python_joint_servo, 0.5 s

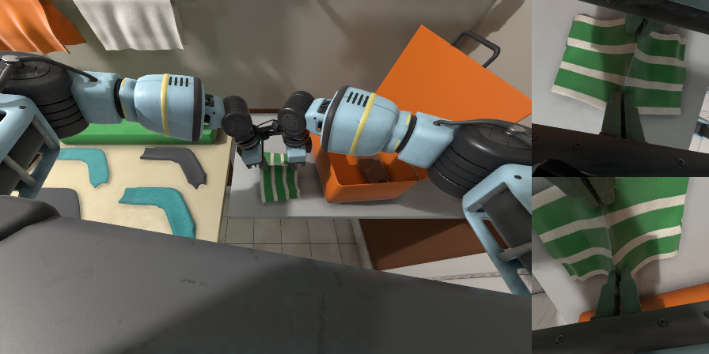R joints 108 10 -96 78 80 -85 -30, 533 -21 842, 4 -9 -100, 98 19 3, 4. L joints 118 29 -111 98 92 -51 -13, 518 71 842, 8 -31 -95, -98 -18 -3, 2. Torso joints 414. Base. Head 9 57. Camera 179 11 1307, 53 9 -84, 16 -99 0
right.servo_j([1.886, 0.166, -1.673, 1.369, 1.393, -1.490, -0.531])
right.gripper.move(0.004)
left.servo_j([2.057, 0.513, -1.941, 1.707, 1.598, -0.896, -0.227])
left.gripper.move(0.002)
torso.move(0.414)
base.move(0.000, 0.000, 0.000)
head.move(0.162, 0.999)

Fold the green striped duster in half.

right.servo_j([2.002, 0.178, -1.654, 1.422, 1.408, -1.551, -0.491])
right.gripper.move(0.000)
left.servo_j([2.161, 0.543, -1.897, 1.767, 1.598, -0.929, -0.199])
left.gripper.move(0.000)
head.move(0.161, 0.999)
